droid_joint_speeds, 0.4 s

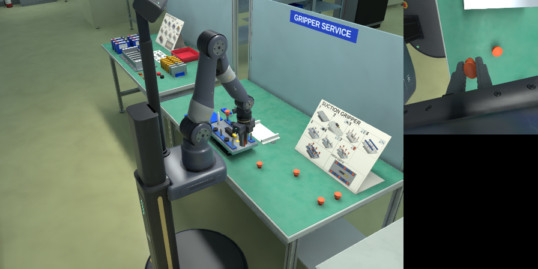R joints -3 20 126 0 33 78, 317 17 167, 0 0 -100, 96 27 0, 19. Torso joints 582. Base. Camera -483 -1179 1140, 37 76 -54, 88 -46 -5

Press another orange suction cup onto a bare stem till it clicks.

[-0.24, 0.00, -0.04, 0.00, 0.03, 0.24, 0.99, 0.000, 0.000, 0.000, 0.000]
